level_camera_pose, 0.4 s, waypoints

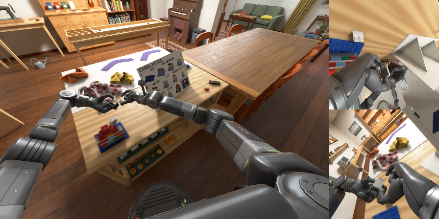R -250 437 456, -94 27 -22, -19 16 97, 28, tips 16 17 107, 16 77 108, 6 44 74, -10 40 66, -22 39 60. L -266 437 450, 94 -26 23, -29 -95 11, 16, tips 15 -25 107, 17 -67 108, 6 -45 64, -10 -42 58, -22 -41 53. Base. Head -13 46. Camera 587, 1 75 66, 100 -1 0
R437609364406527478481516597028t500500500i500500500m500500500r500500500l500500500 L433609362594474523471405511016t500500500i500500500m500500500r500500500l500500500 B500500500 E500500

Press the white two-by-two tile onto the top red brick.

R430611362406528478480510597028m500500499 L433609362594474523471405511012t499498499i501504498r500501500l501501501
